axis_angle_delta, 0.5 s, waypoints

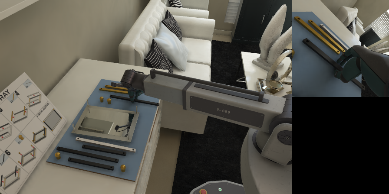R 664 -247 23, -3 2 -100, 9 -100 -2, 23, tips 16 28 122, 23 67 123, 6 67 123, -9 32 78, -18 32 71. Base. Camera 326 692 839, 22 -75 -63, -96 -29 2

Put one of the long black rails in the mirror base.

position: 0.1 0.0 0.1; rotation: -0.74 0.65 -0.17 0.1; gripper: 1.5; thumb: 0.0 0.5 0.0; index: 0.0 -0.3 0.0; middle: 0.0 -0.4 0.0; ring: 0.0 0.0 0.0; little: 0.1 0.0 0.0
base: 0.0 0.0 0.0
